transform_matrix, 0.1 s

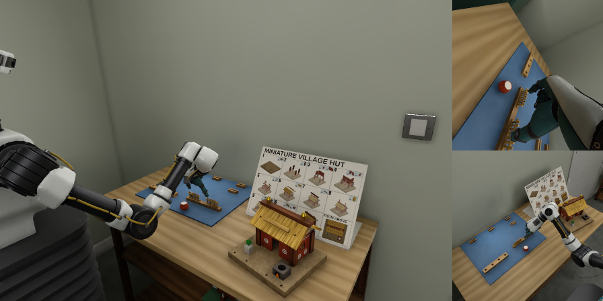R 585 -194 113, 33 5 -94, 4 100 7, 58, tips 15 -3 125, 15 96 126, 6 44 74, -10 41 66, -22 39 60. Base. Camera -193 -950 665, 75 57 -33, 59 -80 -5
matrix: -0.943 0.042 0.329 0.585 0.061 0.997 0.048 -0.194 -0.326 0.066 -0.943 0.113; gripper: 0.058; thumb: 0.015 -0.003 0.125; index: 0.015 0.096 0.126; middle: 0.006 0.044 0.074; ring: -0.010 0.041 0.066; little: -0.022 0.039 0.060
base: 0.000 0.000 0.000

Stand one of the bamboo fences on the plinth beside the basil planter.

matrix: -0.958 0.026 0.287 0.616 0.031 0.999 0.013 -0.150 -0.287 0.021 -0.958 0.101; middle: 0.007 0.043 0.073; little: -0.021 0.039 0.060
